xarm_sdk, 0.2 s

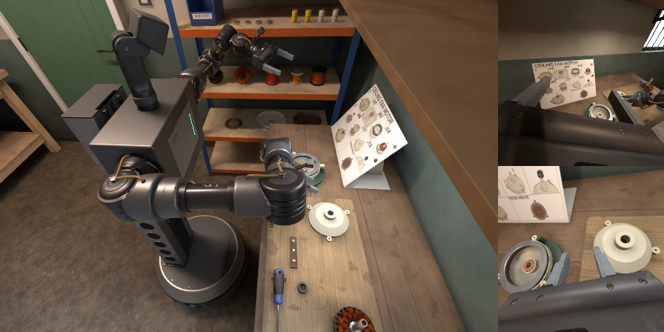R 580 9 913, 70 21 -68, 28 -96 0, 45. L 454 394 1206, 89 -40 -22, -43 -89 -13, 110. Base. Camera 421 -573 1628, -10 68 -73, 99 10 -4
right.set_servo_cartesian([579.8, 8.5, 913.0, -179.6, -47.1, 15.9])
right.set_gripper_position(346)
left.set_servo_cartesian([454.0, 394.1, 1206.4, -149.6, -75.5, -55.5])
left.set_gripper_position(850)
base.move(0.0, 0.0, 0.0)

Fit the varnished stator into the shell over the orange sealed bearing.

right.set_servo_cartesian([587.3, -60.4, 917.8, -180.1, -47.7, 10.8])
left.set_servo_cartesian([453.9, 393.8, 1206.5, -149.5, -75.5, -55.5])
